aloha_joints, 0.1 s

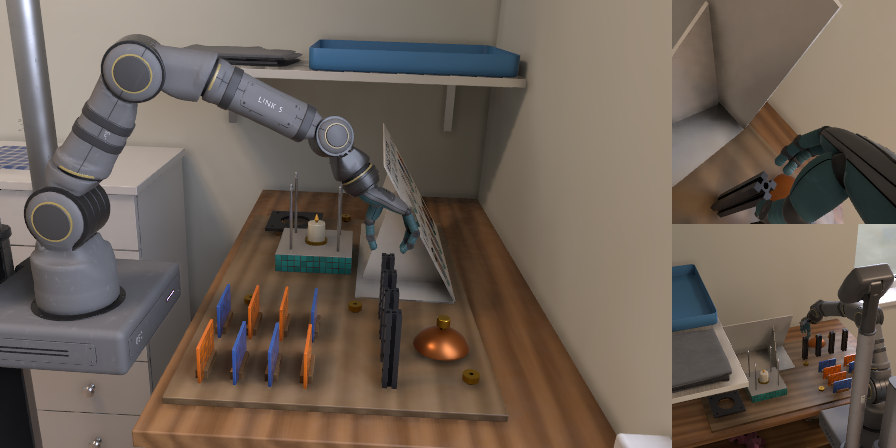R joints 1 22 14 95 -22 29 25, 580 91 954, 0 0 -100, 100 2 0, 39, tips 13 14 104, 20 65 105, 5 65 105. Torso joints 495. Base. Camera 544 -898 1344, -5 94 -34, 100 7 3
[0.012, 0.382, 0.236, 1.650, -0.389, 0.507, 0.443, 0.48, 0.013, 0.014, 0.104, 0.020, 0.065, 0.105, 0.005, 0.065, 0.105, 0.495, 0.000, 0.000, 0.000]

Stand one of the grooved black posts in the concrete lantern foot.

[-0.003, 0.400, 0.222, 1.661, -0.407, 0.479, 0.465, 0.48, 0.013, 0.014, 0.104, 0.020, 0.065, 0.105, 0.005, 0.065, 0.105, 0.495, 0.000, 0.000, 0.000]
